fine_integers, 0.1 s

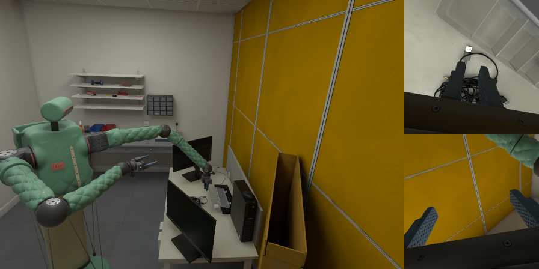R 423 449 549, 14 99 3, -99 14 0, 110. L 495 994 99, 0 0 -100, 93 -36 0, 22. Camera 1577 -397 1236, -60 73 -33, 76 65 4
42268,44899,54878,-10852,12448,11220,11000,49532,99350,9876,-25870,-17779,-19,2198

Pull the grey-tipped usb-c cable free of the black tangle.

42311,44908,54856,-10850,12455,11228,11000,49292,99871,7637,-25096,-17406,-1682,2198
